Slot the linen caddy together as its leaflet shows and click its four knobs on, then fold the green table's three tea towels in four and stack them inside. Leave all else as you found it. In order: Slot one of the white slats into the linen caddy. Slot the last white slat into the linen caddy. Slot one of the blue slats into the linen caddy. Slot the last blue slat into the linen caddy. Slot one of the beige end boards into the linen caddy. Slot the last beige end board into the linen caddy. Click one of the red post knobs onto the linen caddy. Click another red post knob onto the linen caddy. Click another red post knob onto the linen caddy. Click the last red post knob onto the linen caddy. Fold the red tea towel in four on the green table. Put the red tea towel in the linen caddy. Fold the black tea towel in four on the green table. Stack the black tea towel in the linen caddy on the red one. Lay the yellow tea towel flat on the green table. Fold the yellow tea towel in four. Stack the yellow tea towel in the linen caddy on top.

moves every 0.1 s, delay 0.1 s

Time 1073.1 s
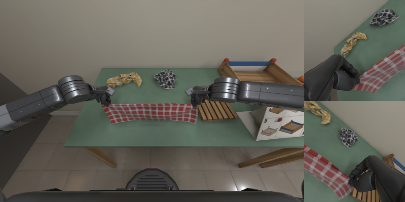C551 R551611335500600500501500600000t516536625i522551626m506549626r487547622l473549610e621549276 L441611336500600500499500400000t515462625i522449626m505451626r488453622l473451609e372573273 E500550

hold
L500499499
hold
hold
hold
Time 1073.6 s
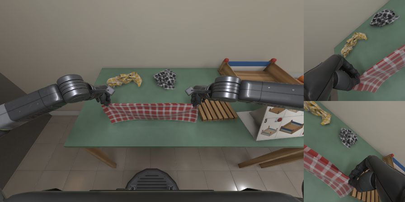C551 R551610334500600500501500600000t516536625i522551626m506549626r487547622l473549610e622549276 L441610336500600500499500400000t515462625i522449626m505451626r488453622l473451609e372572273 E500550

hold
hold
hold
hold
hold
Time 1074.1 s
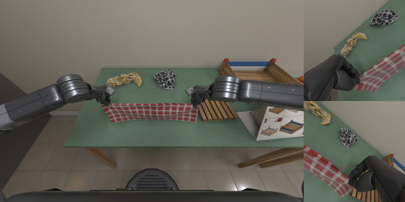C551 R551610334500600500501500600000t516536625i522551626m506549626r487547622l473549610e622549276 L441610336500600500499500400000t515462625i522449626m505451626r488453622l473451609e372572273 E500550

hold
hold
hold
hold
hold
hold
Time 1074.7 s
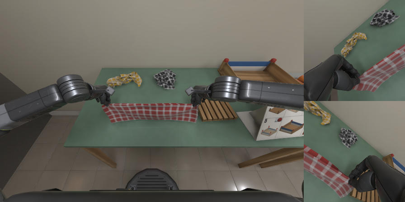C551 R551610334500600500501500600000t516536625i522551626m506549626r487547622l473549610e622549276 L441610336500600500499500400000t515462625i522449626m505451626r488453622l473451609e372572273 E500550

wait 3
R501499499
hold
R500500499 L500500499
R500503499498500500500 L500502499499500500500
R500506500497500500500 L500506500497500500500
R500509500496500500500 L500510500495500500500
R500512501495500500500 L500513501495500500500
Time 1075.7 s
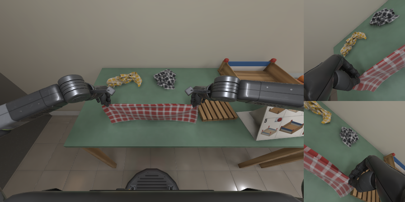C551 R551612335500600497501503600000t516536625i522551626m506549626r487547622l473549610e621549276 L441612336500600498499498400000t515462625i522449626m505451626r488453622l473451609e372573273 E500550

R500514502494500500500 L500514502495500500500
R499515504494500500500 L500514504494500500500
R500513508495500500500 L500513507494500500500
R500513510495500500500 L500513510495500501500
R500512511495500500500 L500512512495500501500
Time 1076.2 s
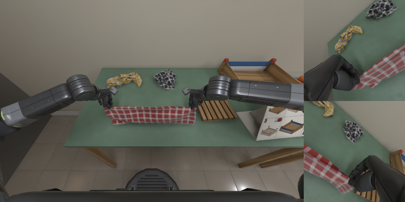C551 R551619336500599487501513599000t516536625i522551626m506549626r487547622l473549610e619551280 L441619337500599487499487401000t515462625i522449626m505451626r488453622l473451609e375576276 E500550

R500511512495500500500e492501511 L500511512495500500500
R501511512495500500500e492500511 L500510512495500500500
R500511511495500500500e492500510 L500511511496500500500
R500511510496500500500 L500511510496500500500
R500511511496499500500 L500511511496500500500
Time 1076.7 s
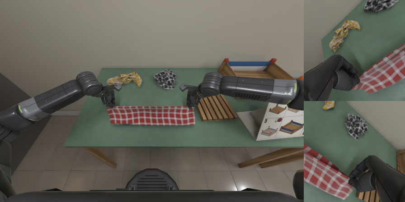C551 R551626342499597478501522597000t516536625i522551626m506549626r487547622l473549610e614552286 L441626344499598478499478403000t515462625i522449626m505451626r488453622l473451609e379578281 E500550

R501512511495500500500 L500512512495500500500
R500511511495500500500 L500512511495500500500
R500511511496500500500 L500511511496500500500
R500511512496500500500 L500511511496500500500
R500511512496500500500 L500511511496500500500
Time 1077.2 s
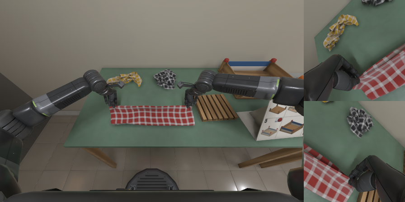C551 R551633348499595469501531595000t516536625i522551626m506549626r487547622l473549610e609555291 L442632350500595469499469405000t515462625i522449626m505451626r488453622l473451609e385581285 E500550

R500511512496500500500 L500511512495500500500
R500511512495500500500 L500511513495500500500
R501510512495500500500 L500510513496500500500
R501510513496500500500 L500509512496500501500
R500510512497500500500 L500509512496500501500
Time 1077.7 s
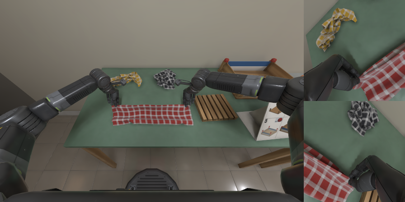C551 R551638354499592461501539592000t516536625i522551626m506549626r487547622l473549610e602558296 L442638355500592461499461408000t515462625i522449626m505451626r488453622l473451609e391583291 E500550

R500509513497500499500 L500509513497500500500
R500509513497500499500 L500509513498500500500
R500509513497500500500 L499509513498500500500
R500508513497500500500 L500509513497500500500
R500508513498500500500 L500508514497500500500
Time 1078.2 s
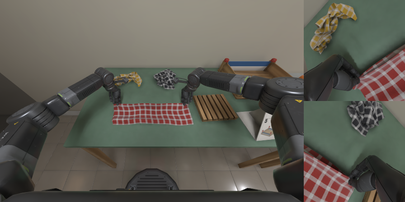C551 R551644361500589455501545589000t516536625i522551626m506549626r487547622l473549610e594563301 L442644362499590456499455410000t515462625i522449626m505451626r488453622l473451609e400584296 E500550

R501508513498500500500 L500507514498500500500
R501507512498500500500 L500506512498500500500
R500505511498500500500 L500505510498500501500
R500503508 L500504507
R500502504499500500500 L500502504499500500500
